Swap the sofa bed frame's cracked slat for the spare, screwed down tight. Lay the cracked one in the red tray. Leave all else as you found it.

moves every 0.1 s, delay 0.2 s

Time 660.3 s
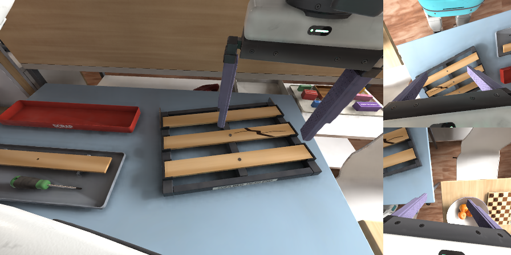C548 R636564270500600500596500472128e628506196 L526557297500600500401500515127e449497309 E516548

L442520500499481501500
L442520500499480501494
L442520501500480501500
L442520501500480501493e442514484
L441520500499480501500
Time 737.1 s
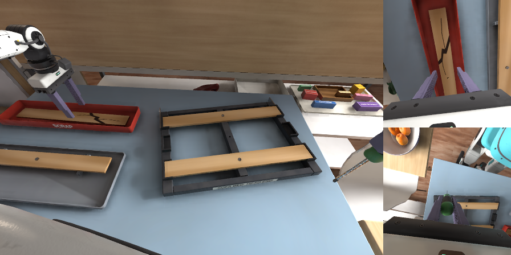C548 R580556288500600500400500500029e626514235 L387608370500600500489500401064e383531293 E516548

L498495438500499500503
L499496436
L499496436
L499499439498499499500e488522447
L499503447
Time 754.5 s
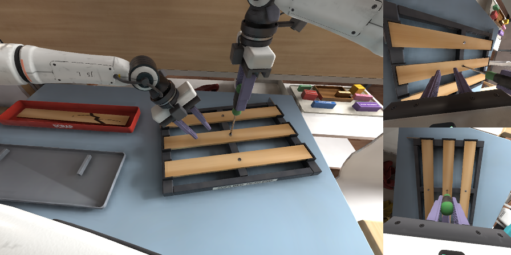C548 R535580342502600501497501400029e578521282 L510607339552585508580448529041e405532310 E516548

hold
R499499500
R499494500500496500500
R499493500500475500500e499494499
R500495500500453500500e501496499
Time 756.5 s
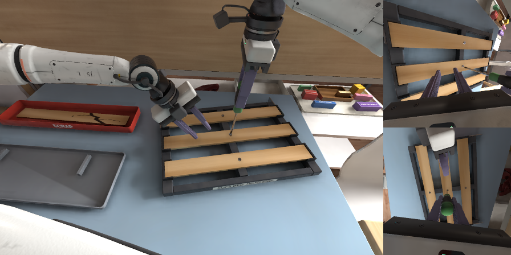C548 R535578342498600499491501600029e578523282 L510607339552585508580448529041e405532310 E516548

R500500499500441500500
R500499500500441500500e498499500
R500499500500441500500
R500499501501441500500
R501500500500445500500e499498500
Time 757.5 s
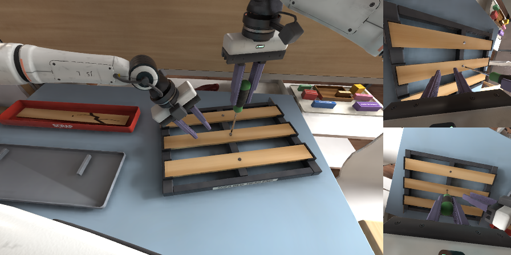C548 R535577342501600499401501483029e577523282 L510606339552585508580448529041e405532310 E516548

R500501500
R500503500501500501500
R500506500
R500507500500501500500
R500506500500509500500
R500503500500521500500
R500504500500537500500 L500500500
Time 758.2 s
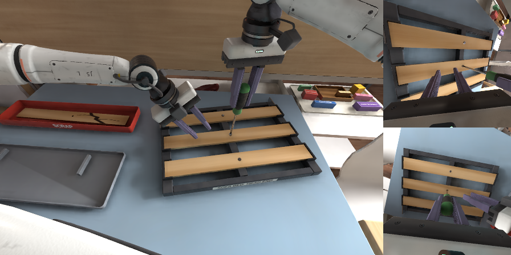C548 R535580342500600499401500489029e578525282 L510606339552585508580448529041e405532310 E516548

R500503500500550500500
R500503500500556500500e500498501
R500503500500557500500
R500503500500558500500
R500503500499558500500
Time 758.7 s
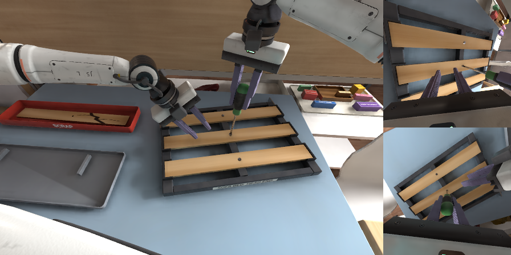C548 R535580342499600500429500571029e579525282 L510606339552585508580448529041e405532310 E516548

R500503500499557500500e500498500
R500503500499557500500
R501503500499558500500
R501503499499558500500
R501503499499557500500e501497499
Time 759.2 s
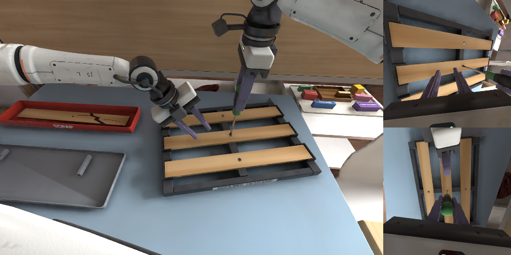C548 R535580342499600500529500596029e579525282 L510607339552585508580448529041e405532310 E516548

R500503499499557500500
R500503499499558500500
R500503499499558500500
R500503499499557501500e499498501
R500503499499557501500
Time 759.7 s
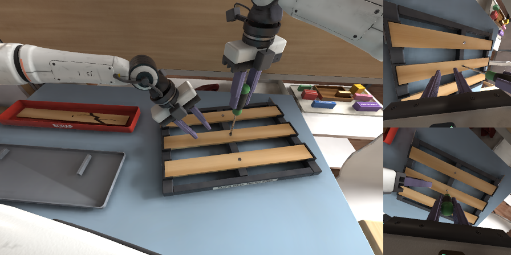C548 R535580342500600502598500519029e580524282 L510606339552585508580448529041e405532310 E516548

R500503499499558501500
R500503499499558501500
R500503499499557501500e499498500
R499503499499557501500
R499503499499558501500
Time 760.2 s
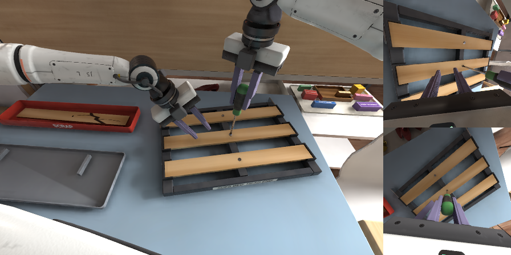C548 R535580342501600502563501423029e579522282 L510606339552585508580448529041e405532310 E516548

R499502499499554501500
R499498499500533501500e500497500
R499494499500508501500
R499492500500477501500
R500495500500453500500
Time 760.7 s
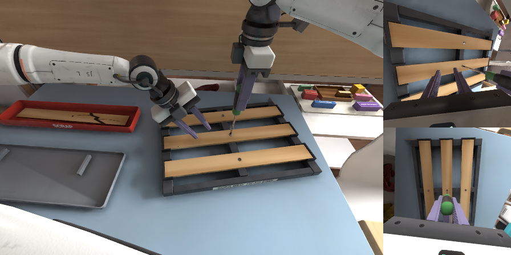C548 R535579342501600501498501400029e579521281 L510606339552585508580448529041e405532310 E516548

R501499500500443499500e499499501
R500499500500442500500
R500499500500441500500
R500500500500441500500e499500501
R500500500500441499500
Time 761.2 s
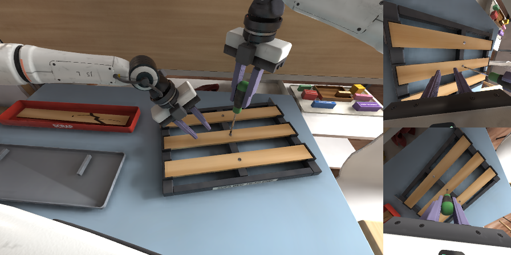C548 R535578342500600501584501445029e579522281 L510607339552585508580448529041e405532310 E516548

R500499500500441499500
R500499500500441500500
R500499500500441500500e500501500
R500500500500441500500
R500500500500441500500
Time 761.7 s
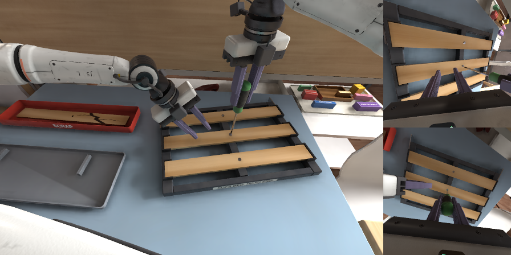C548 R535578342499600500586501551029e579523282 L510606339552585508580448529041e405532310 E516548

R500500500500440500500e499500500
R500500500500440500500
R499499500501441500500
R499500500501441500500
R501499500500441499500e498498500
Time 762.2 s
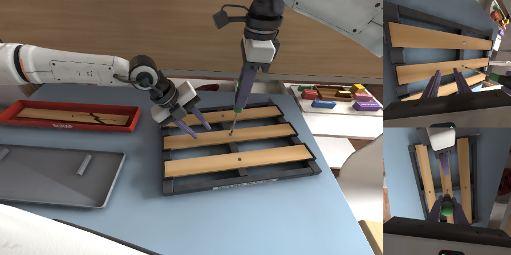C548 R535578342499600499491500600029e578524282 L510606339552585508580448529041e405532310 E516548

R500499500500441500500
R500499500500441500500
R501500500500441500500
R500500500500440500500e500499500
R500500500500445500500
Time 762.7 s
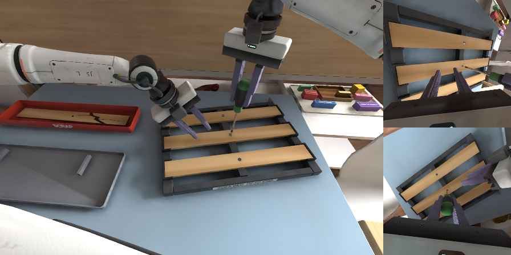C548 R535577342500600499407501536029e578525282 L510606339552585508580448529041e405532310 E516548

R500499500500466500500
R500500500500488500500
hold
R500500500500500500500
hold
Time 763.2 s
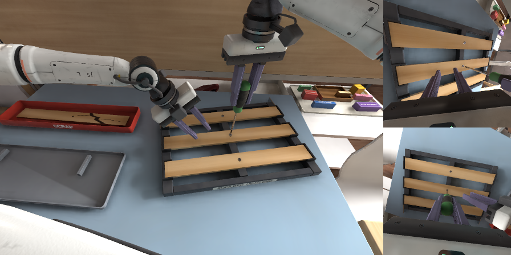C548 R535578342501600499401501483029e577525282 L510607339552585508580448529041e405532310 E516548

hold
R500501499
R500503499
R500506500
R500507500500501501500
R500506500500509501500
R500503500500521500500
R500503500500537500500e500498500
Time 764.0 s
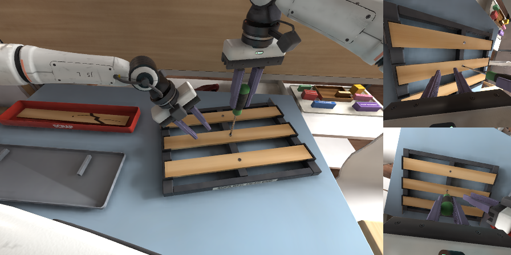C548 R535580342500600499401500489029e579526282 L510607339552585508580448529041e405532310 E516548

R500502500499550500500
R500502500499556500500
R500502500500557500500
R500502500500557500500e503500499
R500502500499558500500
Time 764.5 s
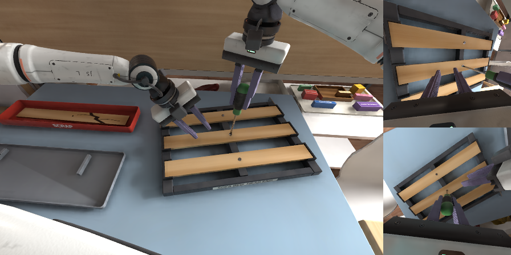C548 R535580342499600500429500571029e579526282 L510606339552585508580448529041e405532310 E516548

R500502500499558500500e500497500
R500502500499557500500
R501502499499557500500
R501502499499557500500
R501502499499557500500e500497500
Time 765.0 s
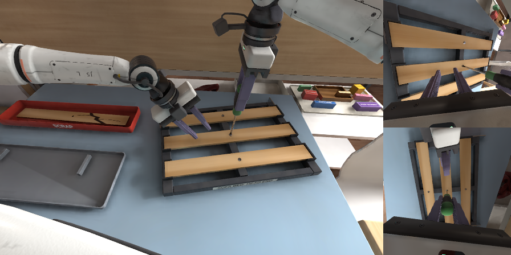C548 R535580342499600501530500596029e580525282 L510607339552585508580448529041e405532310 E516548

R500502499499557500500
R500502499499557500500
R500502499499557500500
R500502499498557500500e498499500
R500502499498557500500
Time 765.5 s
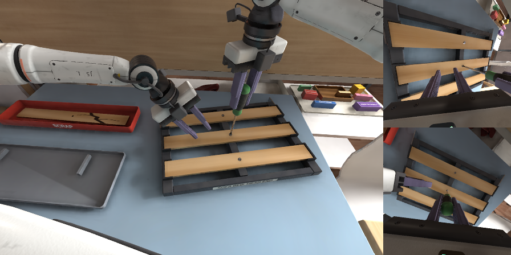C548 R535580342499600502598500519029e580524282 L510606339552585508580448529041e405532310 E516548

R500502499499557500500
R500502499499557500500e499499499
R500502499499557501500
R500502499499557501500e498496500
R500502499499557501500
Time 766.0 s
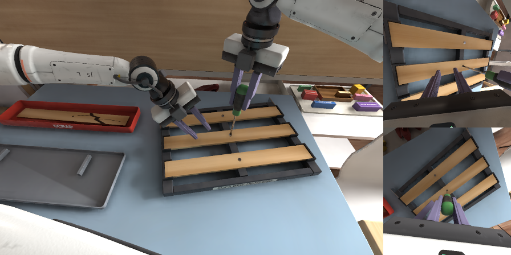C548 R535581342501600502563501422029e579524282 L510607339552585508580448529041e405532310 E516548

R500501499499553501500
R499497499499533500500
R499493499499508500500
R499492499500477500500
R500495500500453500500
